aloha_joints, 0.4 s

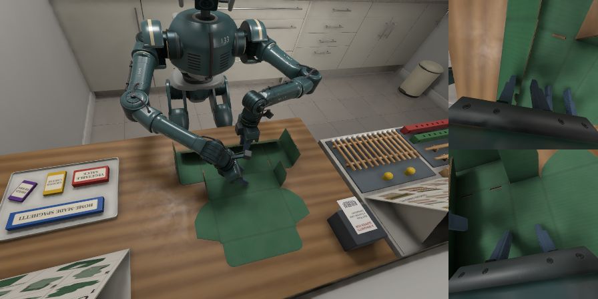R joints 80 17 -89 64 -71 56 -49, 569 37 18, 4 61 -79, 100 -5 1, 49. L joints 86 26 -85 97 85 -93 -21, 461 71 63, 4 0 -100, 100 -2 4, 30. Torso joints 243. Base. Camera 957 -219 712, -59 25 -77, 27 96 10
[1.501, 0.453, -1.478, 1.697, 1.475, -1.630, -0.358, 0.28, 1.395, 0.290, -1.552, 1.124, -1.236, 0.983, -0.858, 0.44, 0.243, 0.000, 0.000, 0.000]

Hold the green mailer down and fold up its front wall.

[1.481, 0.438, -1.521, 1.638, 1.445, -1.575, -0.393, 0.27, 1.381, 0.279, -1.566, 1.115, -1.244, 0.985, -0.866, 0.46, 0.242, 0.000, 0.000, 0.000]
